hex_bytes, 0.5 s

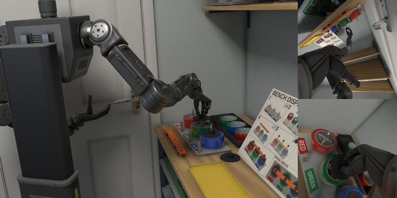R 208 495 1465, 0 100 0, 73 0 69, 17, tips 13 24 104, 20 54 105, 5 55 105, -9 35 47, -18 35 42. L -256 402 1473, 46 -88 16, -88 -41 25, 81, tips 13 10 103, 18 -89 104, 3 -90 105, -11 -90 102, -24 -88 86. Base. Camera 607, -2 27 96, 100 7 0

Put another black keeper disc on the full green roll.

80780489E800800800F7E800800800800800800800800800800800800800800800800800800800800800000800800800800800800800800800800800800800800800800800800
